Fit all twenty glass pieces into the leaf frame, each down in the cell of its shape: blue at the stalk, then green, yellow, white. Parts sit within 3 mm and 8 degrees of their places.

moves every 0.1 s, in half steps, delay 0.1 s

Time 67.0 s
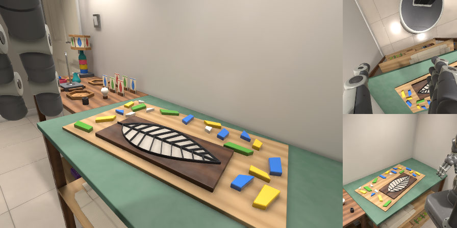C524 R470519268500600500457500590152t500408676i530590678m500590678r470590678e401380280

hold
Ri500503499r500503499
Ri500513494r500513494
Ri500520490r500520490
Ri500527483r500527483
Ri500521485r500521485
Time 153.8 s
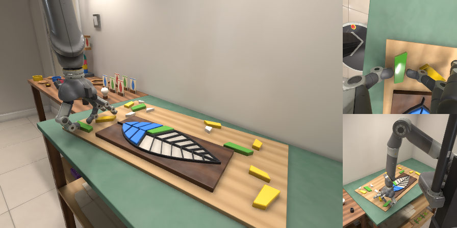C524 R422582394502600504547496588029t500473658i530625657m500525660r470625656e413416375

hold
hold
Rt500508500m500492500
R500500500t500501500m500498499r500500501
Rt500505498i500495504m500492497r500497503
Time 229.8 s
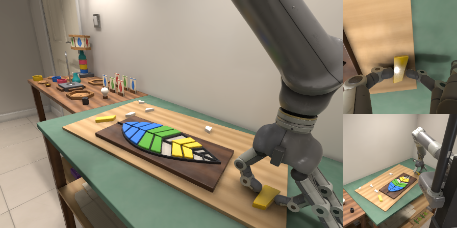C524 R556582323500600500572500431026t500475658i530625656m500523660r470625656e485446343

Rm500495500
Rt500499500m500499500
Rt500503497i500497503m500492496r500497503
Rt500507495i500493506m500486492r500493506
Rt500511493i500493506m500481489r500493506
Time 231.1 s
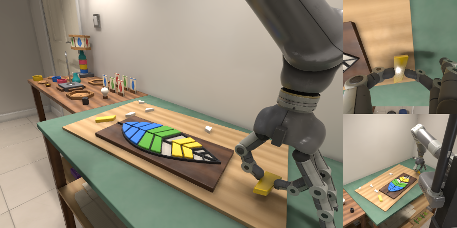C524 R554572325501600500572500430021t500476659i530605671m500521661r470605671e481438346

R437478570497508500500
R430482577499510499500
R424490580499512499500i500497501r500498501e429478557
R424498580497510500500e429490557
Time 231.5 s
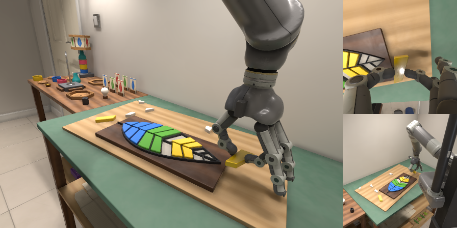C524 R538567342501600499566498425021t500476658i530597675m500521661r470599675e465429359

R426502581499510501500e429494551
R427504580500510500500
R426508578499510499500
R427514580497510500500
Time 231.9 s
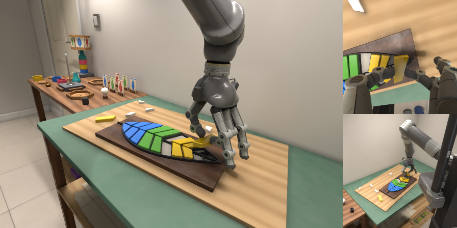C524 R522567360502600498559497420021t500476658i530595676m500521661r470598675e449428370

R434520572499510501500
R445520561500508500500
R460516542500506500500
R475512526
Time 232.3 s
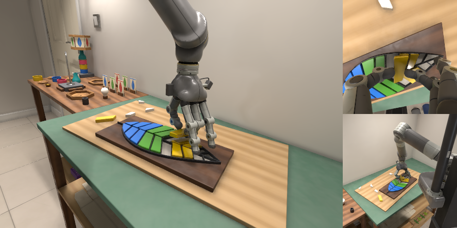C524 R509571373502600496554496416021t500476658i530595676m500521661r470598675e439431376

R489508512
hold
hold
hold
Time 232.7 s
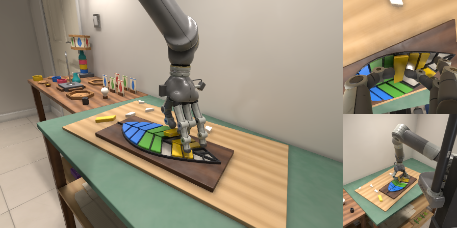C524 R506573377502600496553496415021t500476658i530595676m500521661r470598676e436432377

Ri500508496m500480489r500508495
Ri500512494r500511494
Ri500511494r500511493
Ri500511493r500511493
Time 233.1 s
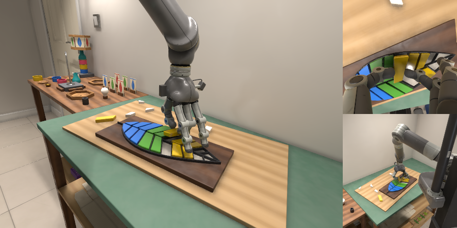C524 R506573377502600496553496415021t500476659i530605671m500521661r470607670e436432377

Ri500511493r500511492
Ri500511493r500511492
Ri500510492r500510492
Ri500509492r500509492
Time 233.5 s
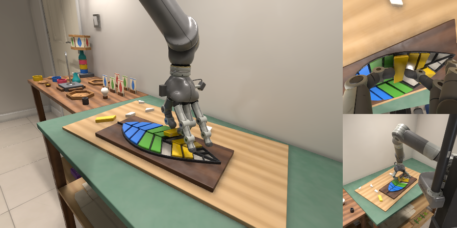C524 R506573377502600496553496415021t500476659i530618663m500521661r470619662e436432377

hold
hold
R500504500500502500500
R500508500
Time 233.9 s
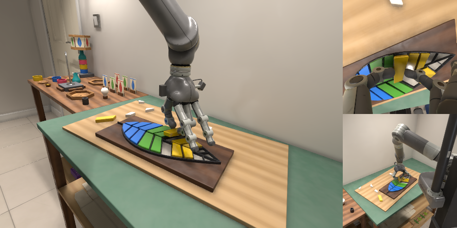C524 R506573377502600496553496415021t500476659i530624657m500521661r470626655e436432377

R501512499
R501514499501502501500
R499512499
R499510499e499510504
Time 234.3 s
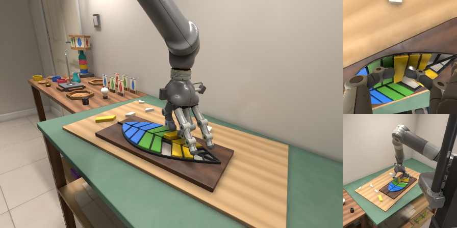C524 R506576377501600497551497414021t500476659i530625656m500521661r470626655e438434378

R499508499
R500506500
hold
R500500500
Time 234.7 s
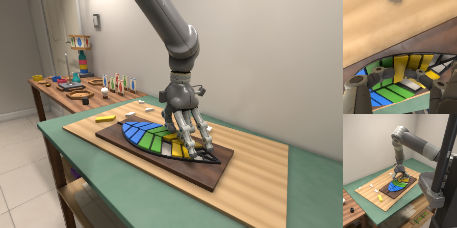C524 R506577377501600497551497414021t500476658i530625656m500521661r470626655e438436378

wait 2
Rt500507497m500489495
Rt500499500m500499500
Rt500498500m500501500
Rt500497500m500503500
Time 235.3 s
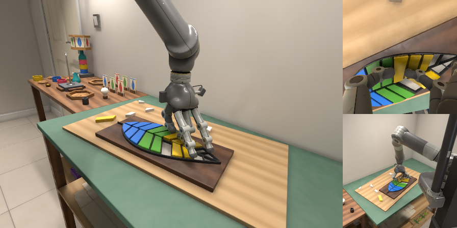C524 R506577377501600497551497414022t500476658i530625656m500521661r470626655e438436378

Rt500497500
hold
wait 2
R500496500
R500488500
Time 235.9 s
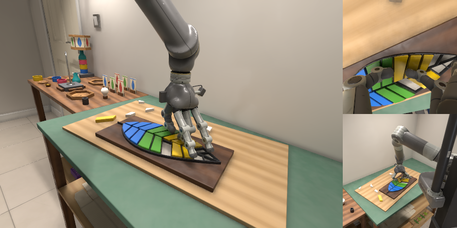C524 R506577377501600497551497414027t500473658i530625656m500523661r470626655e438436378

R493478502r500499501
R482470508t500501500
R464468518500502500500
R440466531m500500499r500499501
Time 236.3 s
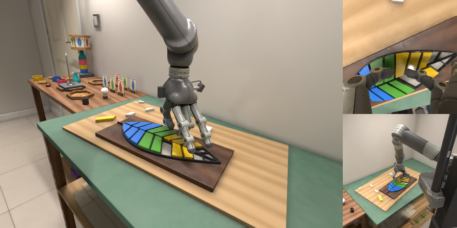C524 R504573378501600497551497414027t500473658i530625656m500523661r470626656e435432378

R419474542499504499500
R404488549499504499500
R395500552500504500500
R394502554500504500500e407500508
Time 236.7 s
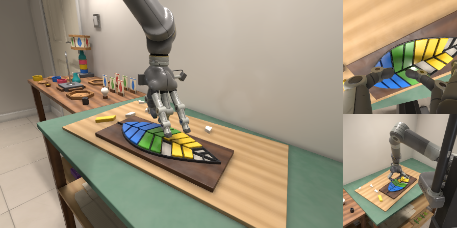C524 R487568386502600497549496413026t500474658i530625656m500523660r470625657e419426379

R394502554500504500500
R394502554499504501500
R395506552499506501500
R395512552500504500500
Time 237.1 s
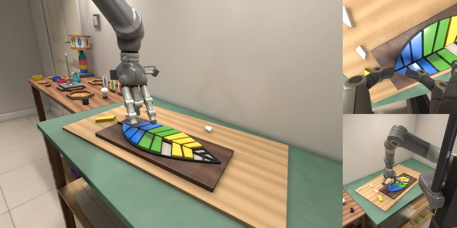C524 R460568400502600497545496411026t500474658i530625656m500523660r470625657e394426380

R399514551500504500500
R412516546500504500500
R433516536500502500500
R457514522
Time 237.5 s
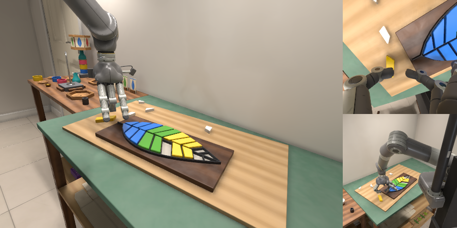C524 R441571410502600496543496410026t500474658i530625656m500523660r470625657e381429379

R478508512
R492504503
hold
hold
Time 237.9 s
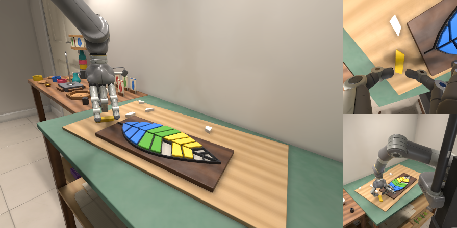C524 R435573413502600496542496410026t500474658i530625656m500523660r470625657e377432378

hold
hold
hold
R501500499
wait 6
R501506499500502500500
R501514499
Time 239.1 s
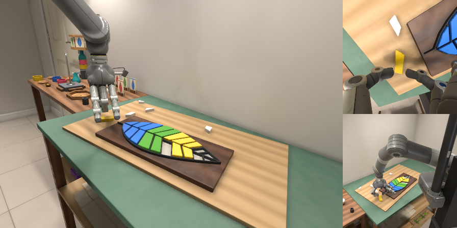C524 R435573413502600496542496410026t500474658i530625656m500523660r470625657e378431378

R503520500e499520507
R501522501
R500524500
R501526499
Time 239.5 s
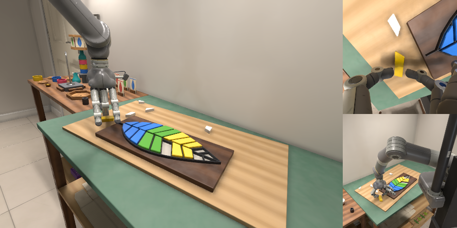C524 R435578413502600496542495409026t500474658i530625656m500523660r470625657e378436380

R500522500
R500514500
R500506500
hold
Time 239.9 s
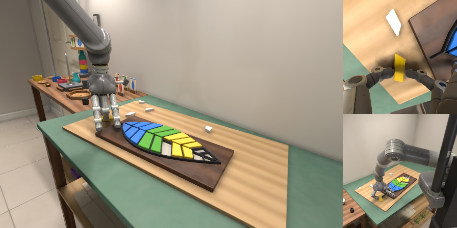C524 R435582413502600496542495409026t500474658i530625656m500523660r470625657e379439381

hold
Rt500504499m500496500
Rt500505499m500495500
Rt500505500m500495500
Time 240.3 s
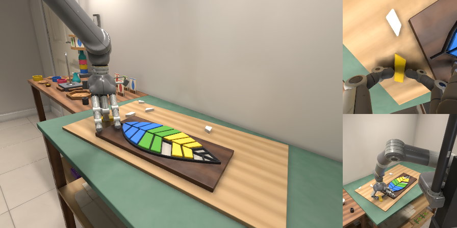C524 R435582413502600496542496409023t500475658i530625656m500522660r470625657e379439381

Rm500495500
Rt500499500i500500501m500499500
Rt500503498i500498502m500492496r500497503
Rt500507495i500493506m500486492r500493506
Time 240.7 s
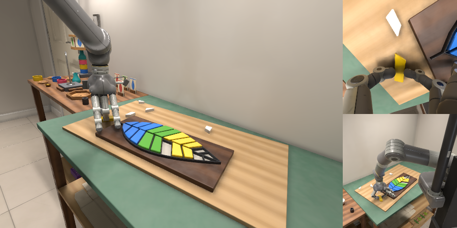C524 R435582413502600496542496409019t500477658i530625656m500519661r470625657e379439381

Rt500511493i500493506m500481489r500493506
Ri500492506r500492506
R500492500t500512493i500492506m500480489r500492506
R500482500i500492506r500492506
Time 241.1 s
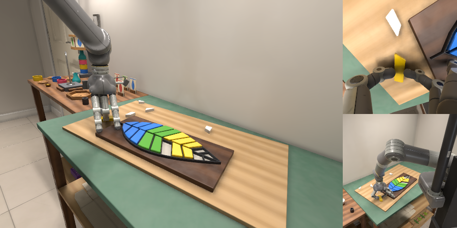C524 R435582413502600496542495409018t500477658i530616664m500519660r470616664e378438381

R500472500i500492505r500492505
R503464497i500492505r500492505
R510458490500496500500i500492505r500492505
R522460480500488500500i500492505r500492505
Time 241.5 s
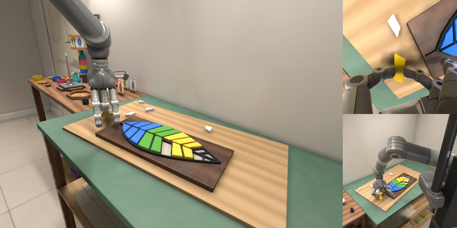C524 R436575412502600496542496409018t500477658i530607670m500519660r470607670e378434379

R544466465500476500500i500492505r500492505
R564472447499466501500i500493504r500494503
R580476433499460501500e576456495
R590480425500456500500e589458493
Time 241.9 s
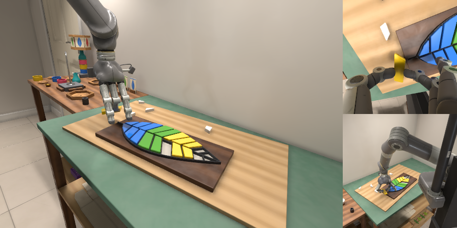C524 R449568401503600497563496423018t500477658i530597676m500519660r470597675e391422377

R593490423500452500500i500499500r500498501e603462490
R596496422500450500500
R596502422499452501500
R593504423499452499500i500498500r500498500
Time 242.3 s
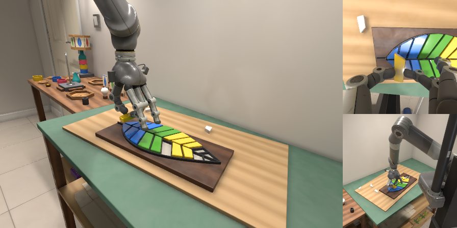C524 R468566386503600498585496447018t500477658i530596676m500519660r470596676e409416375

R593510423499452499500
R591514424500452500500
R584518431500456500500
R572520441500464500500e591508459
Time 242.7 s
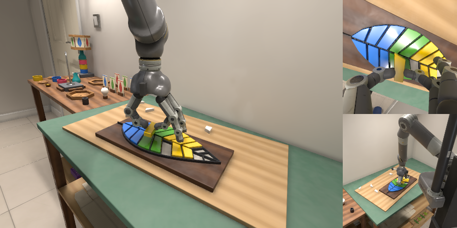C524 R488569369504600499598496482018t500477658i530594676m500519660r470594676e436413367

R548518458500474500500e563512471
R529512475500484500500e539508482
R514506488e518504492
Re504500498
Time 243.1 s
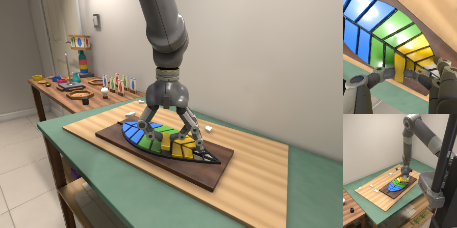C524 R498573361504600500600496500018t500477658i530594676m500519660r470594676e452415361

hold
hold
Rt500513493i500506498r500506498
Ri500512494r500512494
